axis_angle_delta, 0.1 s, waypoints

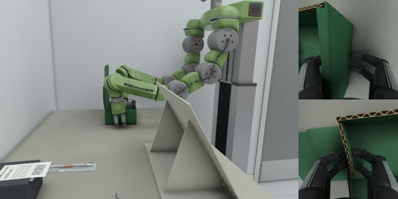R 543 -161 9, 2 0 -100, 15 99 1, 0, tips 18 -1 136, 18 13 138, -18 8 138, -18 -7 138. L 564 88 8, -14 -36 -92, 3 93 -37, 13, tips 18 11 129, 18 -18 129, -18 -17 129, -18 10 129. Base. Camera 604 1214 364, -16 -97 -20, -99 16 1

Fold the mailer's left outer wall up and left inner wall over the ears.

right position: 0.0 -0.1 -0.2; rotation: -0.80 0.26 -0.54 0.4; thumb: 0.0 0.8 -0.6; index: 0.0 -0.8 -0.2; middle: 0.0 -0.9 -0.4; ring: 0.0 0.8 -0.4
left position: 0.1 -0.2 0.4; rotation: -0.99 -0.08 0.10 7.8; gripper: 1.2; thumb: 0.0 0.4 0.1; index: 0.0 0.4 0.3; middle: 0.0 0.3 0.1; ring: 0.0 0.6 0.3
base: 0.0 0.0 0.0
